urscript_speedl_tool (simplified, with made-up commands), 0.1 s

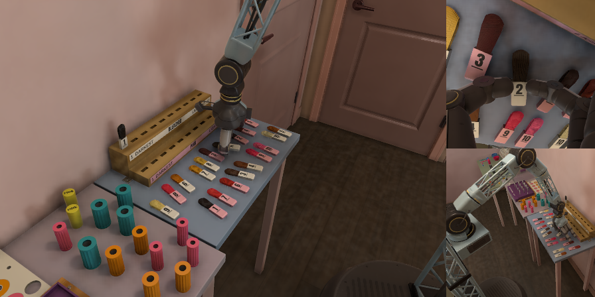R 44 650 886, 0 99 11, 17 -10 98, 15, tips 0 -22 158, 30 115 166, 0 17 160, -30 113 166. Camera 1464, 3 60 80, 100 -5 0

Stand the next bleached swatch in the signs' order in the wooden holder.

speedl(in_tool([0.025, -0.018, -0.066, -0.13, 0.49, 0.12]), a=5)
rq_move(254)
set_thumb([0.000, 0.000, 0.000])
set_index([0.000, -0.014, 0.005])
set_middle([0.000, 0.000, 0.000])
set_ring([0.000, -0.023, 0.017])
